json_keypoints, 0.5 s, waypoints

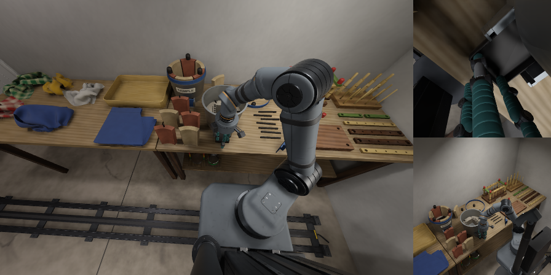R 403 108 32, 0 0 -100, 100 0 0, 47. Base. Camera 10 173 675, 54 3 -84, 6 -100 0
{"arm": {"points": [402.8, 108.4, 152.4, 370.0, 108.3, 32.3, 436.9, 108.5, 32.6]}, "base": [0.0, 0.0, 0.000]}

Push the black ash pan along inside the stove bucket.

{"arm": {"points": [341.2, 107.7, 159.7, 342.8, 107.6, 38.8, 371.5, 107.6, 42.7]}, "base": [0.0, -0.3, 0.000]}
